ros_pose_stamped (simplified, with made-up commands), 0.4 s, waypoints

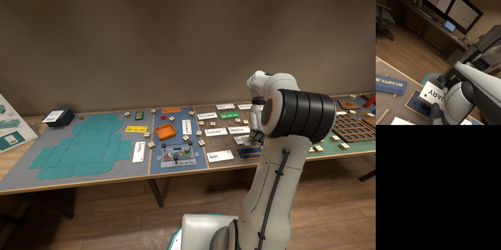R 500 -193 874, 0 -4 -100, -99 -13 1, 30, tips 23 32 157, 24 101 158, 9 64 89, -14 61 79, -32 59 72. Base. Camera 24 159 1433, 72 2 -69, 3 -100 0
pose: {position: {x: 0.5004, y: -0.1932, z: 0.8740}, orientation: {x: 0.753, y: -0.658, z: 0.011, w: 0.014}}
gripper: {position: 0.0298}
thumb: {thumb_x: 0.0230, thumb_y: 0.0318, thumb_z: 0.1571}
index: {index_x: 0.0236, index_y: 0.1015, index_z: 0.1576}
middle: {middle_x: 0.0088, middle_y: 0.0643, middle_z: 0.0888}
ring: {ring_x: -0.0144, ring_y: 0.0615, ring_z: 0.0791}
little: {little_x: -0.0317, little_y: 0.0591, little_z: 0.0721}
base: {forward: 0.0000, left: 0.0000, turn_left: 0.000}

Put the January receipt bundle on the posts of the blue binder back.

pose: {position: {x: 0.5030, y: -0.2017, z: 0.8727}, orientation: {x: 0.756, y: -0.654, z: 0.017, w: 0.014}}
gripper: {position: 0.0149}
thumb: {thumb_x: 0.0233, thumb_y: 0.0405, thumb_z: 0.1544}
index: {index_x: 0.0246, index_y: 0.0941, index_z: 0.1553}
middle: {middle_x: 0.0088, middle_y: 0.0644, middle_z: 0.0896}
ring: {ring_x: -0.0146, ring_y: 0.0619, ring_z: 0.0789}
little: {little_x: -0.0311, little_y: 0.0590, little_z: 0.0720}
base: {forward: -0.0001, left: 0.0006, turn_left: 0.000}
